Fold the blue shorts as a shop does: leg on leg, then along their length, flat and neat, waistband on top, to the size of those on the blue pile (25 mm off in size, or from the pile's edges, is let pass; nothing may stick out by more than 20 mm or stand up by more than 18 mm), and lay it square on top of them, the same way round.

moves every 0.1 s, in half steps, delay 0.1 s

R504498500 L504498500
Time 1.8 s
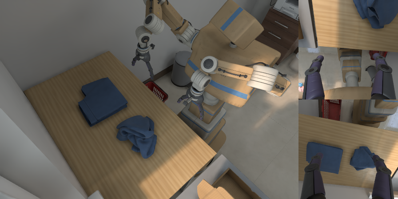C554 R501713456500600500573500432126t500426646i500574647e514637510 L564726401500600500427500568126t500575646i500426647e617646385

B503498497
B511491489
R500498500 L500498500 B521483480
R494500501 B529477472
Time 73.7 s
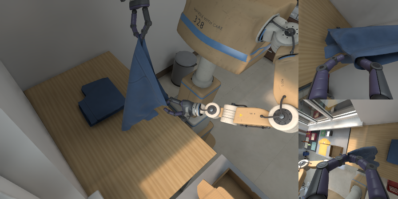C554 R498622410507577436435552555000t500491643i500507643e490569512 L530712394417542536468410530020t500519646i500482646e626650342

hold
hold
Lt500499500
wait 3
Lt500499500
Lt500496499i500505499
L503494503t500487495i500519493
L503490503t500495500i500504500
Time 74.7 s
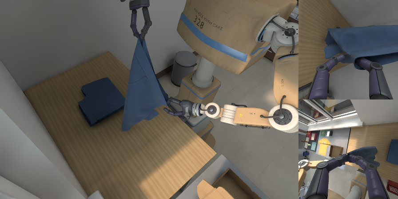C554 R498622410507577436435552555000t500491643i500507643e490569512 L530712394417542536468410530016t500517646i500484646e626650342

L502490504t500491497i500511496
L502490504t500500502i500496503
L502488504t500493497i500510496
L501488502t500482490i500526485
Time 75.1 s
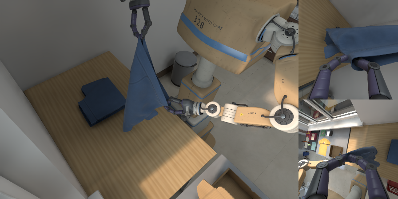C554 R498622410507577436435552555000t500491643i500507643e490569512 L530710395417542536467410530002t500511645i500492644e626649342

L501490502t500470481i500540469
L502492504t500472482i500539470
hold
Lt500472482
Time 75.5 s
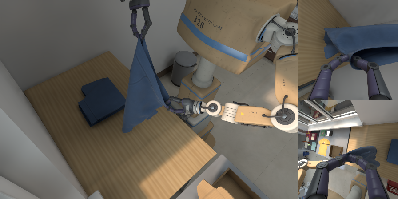C554 R498622410507577436435552555000t500491643i500507643e490569512 L531709395417542536468410530000t500509644i500495643e626648342

Li500537472
hold
hold
Li500538471
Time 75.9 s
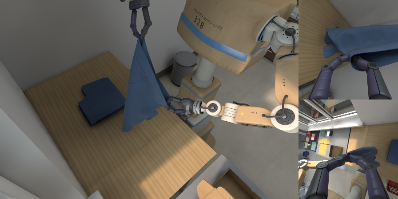C554 R498622410507577436435552555000t500491643i500507643e490569512 L530709395417542536467410530000t500510645i500495643e626648342

hold
Lt500470480
hold
hold
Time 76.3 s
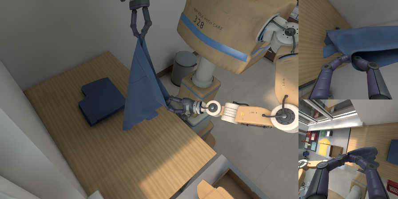C554 R498622410507577436435552555000t500491643i500507643e490569512 L530709395417542536468410530000t500510645i500496643e626648342

hold
hold
hold
hold
